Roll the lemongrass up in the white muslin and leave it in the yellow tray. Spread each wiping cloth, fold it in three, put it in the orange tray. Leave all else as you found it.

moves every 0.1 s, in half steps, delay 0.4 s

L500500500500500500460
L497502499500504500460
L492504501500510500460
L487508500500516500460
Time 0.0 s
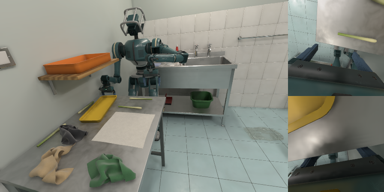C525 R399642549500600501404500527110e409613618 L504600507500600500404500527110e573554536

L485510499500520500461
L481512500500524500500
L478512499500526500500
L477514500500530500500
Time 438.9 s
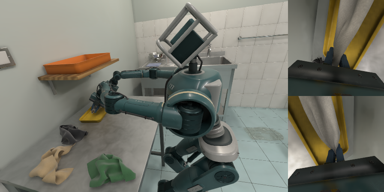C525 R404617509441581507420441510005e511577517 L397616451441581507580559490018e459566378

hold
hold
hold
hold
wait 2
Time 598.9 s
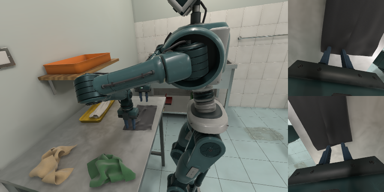C525 R488616471500600500404500528032e530536528 L466627409500600500596500473032e454536344

R508504499 L502486499
R518506498 L506472498
R529510499 L520468497
R535512497 L536476494498498501500
R539512497500498500500 L550488491
R539512497 L558496491e500500513
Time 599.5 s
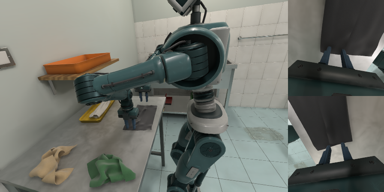C525 R489617471500600500404500528032e531536528 L467625409500600500596500473032e453534343

R537512496 L562500489
R535510497 L560500490
R531510498 L552502493
R523508499 L538502493
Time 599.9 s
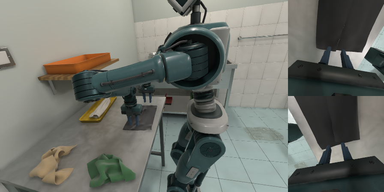C525 R496619470500600500404500527032e536537530 L475620408500600499596500474032e453533344

R512504498 L520500497
hold
hold
L500500500
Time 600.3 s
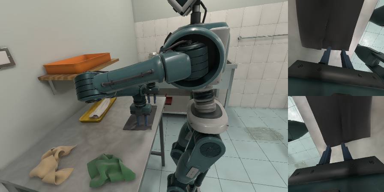C525 R503621470500600500404500527032e539538531 L487620406500600500596500474032e454535346

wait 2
R498512501 L504512499
R498522501499500498500 L506524500500502500500
R500528500 L508530499502502499500
R498526501 L506528500
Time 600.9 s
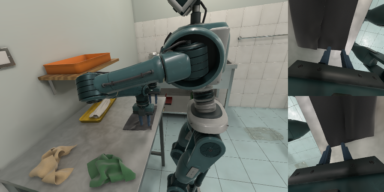C525 R504622470500600500404500527032e539539531 L489620406500600499596500474032e454536346

R500516500 L504518499
hold
hold
hold
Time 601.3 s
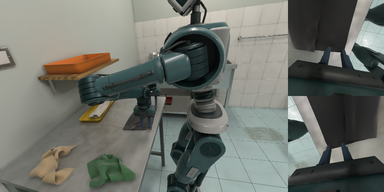C525 R504626470501600500404501527032e538541530 L490625406500600500596500473032e454540347

R498502501 L500500500
L500502500
R500504500 L500504500
R500506500 L500504500
R500506500
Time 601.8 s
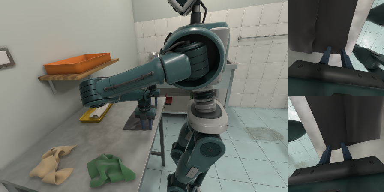C525 R504628470501600500404501527032e538541530 L490627406500600500596500473032e455540347

L500502500
L500504500
hold
hold
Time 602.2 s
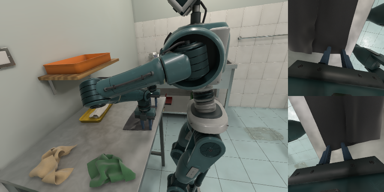C525 R504628470500600500404500527032e538541529 L490627406500600500596500473032e455540347

hold
R500506500500500500492 L498504501500500500492
R496504501 L494504502
R494504500 L492504503
R492506501500500500492 L492504503500500500492
R492506503 L492504503
R494504502500502500492 L492504503500500500492
R492504503 L491504503
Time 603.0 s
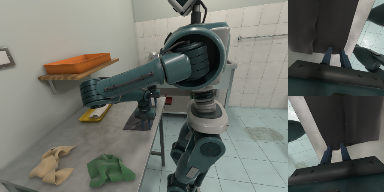C525 R503628470500600500404500527025e537542529 L490627406500600500596500473024e455540347

R492506503502500499496 L491504503498500501496
R493506504
R497506503500500500497 L496504499500500500497
R499504503
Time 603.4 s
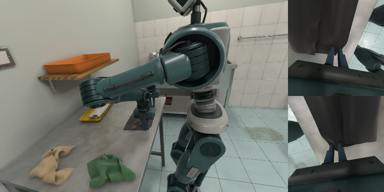C525 R502628470500600500404500527010e537542529 L489627407500600501596500473009e455540347

hold
R499506503
hold
hold
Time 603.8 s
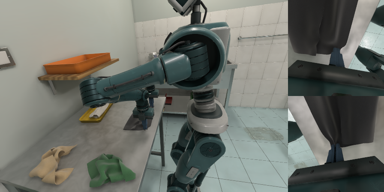C525 R501628470500600500404500527002e536542529 L488627407500600501596500473000e454540347

hold
L497496499498500501534
L498488501
L503484503
L508482506
L511484507498498501500
L509488508
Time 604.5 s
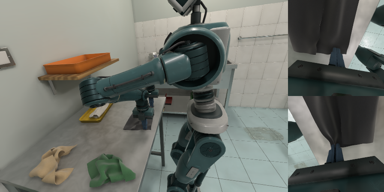C525 R501628470500600500404500527002e536542529 L488626407500600500596500473008e454539347

L506494504500500500500
L503498501
hold
hold
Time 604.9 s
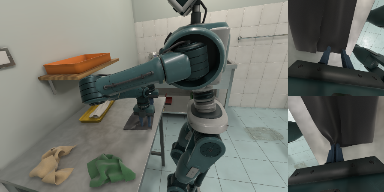C525 R501628470500600500404500527002e536542529 L490623408500600499596500473034e454538349

hold
L508500493
L518500483
L521506480
L516512484
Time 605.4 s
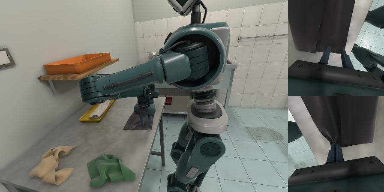C525 R501628470500600500404500527002e536542529 L490623408500600500596500473034e454538349

L508520493
L504524499
L500518500
hold
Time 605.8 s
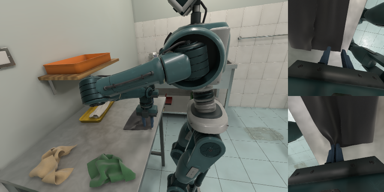C525 R501628470500600500404500527002e536542529 L494624405500600500596500473034e454540348

hold
hold
hold
hold
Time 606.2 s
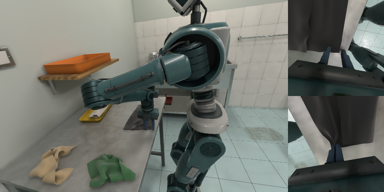C525 R501628470500600500404500527002e536542529 L494627404500600500596500473034e455542348

L499500503
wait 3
L500500500502500499492
hold
L500500500500500500492
L500500500500500500492
L500500500500500500492
L500502500500500500492
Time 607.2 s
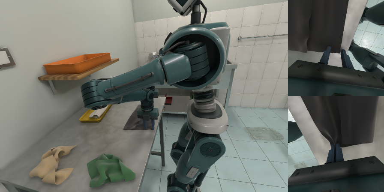C525 R501628470500600500404500527002e536542529 L494627405500600500596500473026e455542347

L500502500500500500494
L498500501500500500496
L498500501500500500497
hold
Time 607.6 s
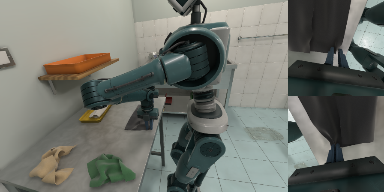C525 R501628470500600500404500527002e536542529 L494627405500600500596500473010e455542347

hold
L500500500500500500497
hold
hold
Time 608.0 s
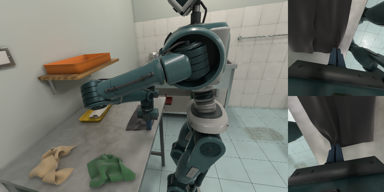C525 R501628470500600500404500527002e536542529 L494627405500600501596500473002e455542347

R499502503499500498500 L498494501497500497500
R498496501498500494500 L498488501496500495500
R498492501498500494500 L496484501498500494500
R497488499497498492500 L496484501497500492500
R496486499497498492500 L494480500497500492500
R492484501497500492500 L489478499497498491500
R490484501499500490500 L485478501496498489500
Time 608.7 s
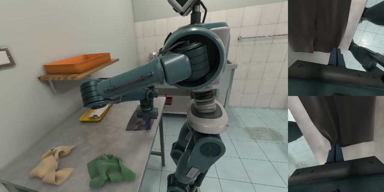C525 R501627470503600499404503527002e536541529 L494625405502600499596498473002e455540347

R490482501498498488500 L482478504498500488500e497478491
R486484503496498489500 L479480505499500490500
R484486503496498489500 L479482505497498491500
R482490502496498489500 L476486504497498491500
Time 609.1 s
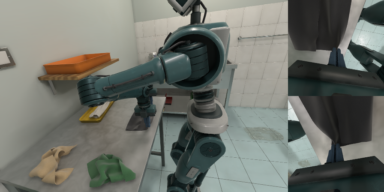C525 R499624470508600498404509526002e534540529 L492621405508600497596491474002e454537345

R480490503497498491500 L474488505497500491500
R480492505497500491500 L472490505496500489500
R482494504497500491500 L472492505496498489500
R480498505498498488500 L472496505499498490500
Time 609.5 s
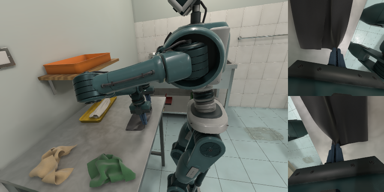C525 R496621471517598496405517525002e530538527 L487617406516599495595483475002e453534343

R478500503498498488500 L473500507499498490500
R480502503496498489500 L472504505497498491500
R482504504497500491500 L473506507497500491500
R485508505499500490500 L475510507496500489500
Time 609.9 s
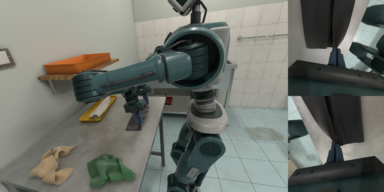C525 R492619471524597494406525524002e526538526 L481615407524597493594475476002e453534342

R484510503499498490500 L474512505498498488500
R485510501496498489500 L476516504498498488500
R487512500496498489500 L480518503497498491500
R490512501497500491500 L486520503497500491500
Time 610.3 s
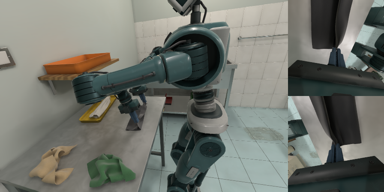C525 R488620472532594492408533522002e522539523 L475616408531595492592468477002e454536343

R494512500497500492500 L490518501499500490500
R496510499498498494500 L494516500499498492500
R497510499500498494500 L494514500498498494500
R498508501500500494500 L496512499498500494500
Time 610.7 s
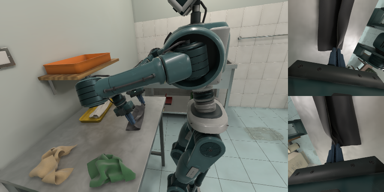C525 R485623472540591491411541520002e518542519 L471619409539592490589460479002e454540345

R498506501499500496500 L497510499
R498502501499500498500 L498506501499500498500
hold
L500500500
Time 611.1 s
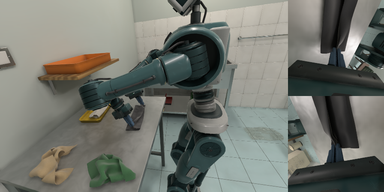C525 R484625472545589490413546519002e515544517 L469622409544589490587454480002e455543347

hold
hold
hold
R494496502500500500532 L492496503500500500532
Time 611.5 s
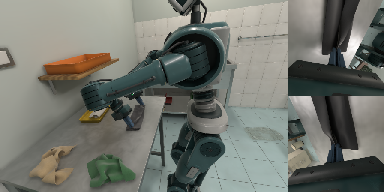C525 R484625472546588490414547519002e515544517 L469624409546588489586453480002e455543347

R487490505 L485492505
R487488505500500506500e498484505 L487492505502500506500e497484503
R492488501502500512500e506482511 L492492503504500511500
R498488501503500516500 L496492501503500516500
R498488501504500518500 L496490501504498518500
R496488501504500518500 L496490499504498518500
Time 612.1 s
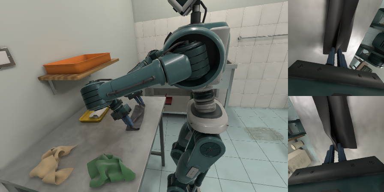C525 R482624473546588490414547519021e514542517 L467623410545588489586453480018e455542348

R496486501504500518500 L496490499504500518500
R496486501504500518500 L496492501504500518500
R496488501504500518500 L498492501504500518500
R498488501506500517500 L500490500504500518500
